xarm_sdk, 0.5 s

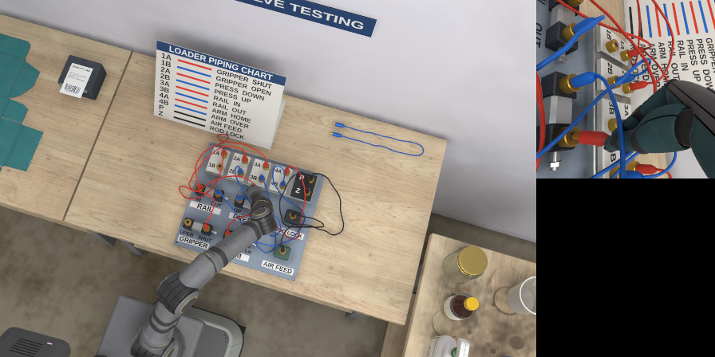R 581 -154 102, 23 -22 -95, 70 72 0, 0, tips 15 34 106, 14 46 106, 6 37 57. Base. Camera 107 -299 1957, 28 7 -96, 30 -95 2
arm.set_servo_cartesian([580.8, -154.5, 102.2, 179.8, 18.1, 135.7])
arm.set_gripper_position(0)
arm.move_thumb(14.8, 33.6, 106.2)
arm.move_index(13.5, 45.6, 106.0)
arm.move_middle(5.7, 37.0, 56.8)
base.move(0.0, 0.0, 0.0)

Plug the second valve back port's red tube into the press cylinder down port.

arm.set_servo_cartesian([577.5, -152.4, 100.0, 179.8, 18.1, 135.6])
arm.set_gripper_position(2)
arm.move_thumb(13.0, 44.7, 103.0)
arm.move_index(14.6, 36.4, 103.0)
arm.move_middle(5.7, 37.0, 56.9)
base.move(0.1, -0.1, 0.0)
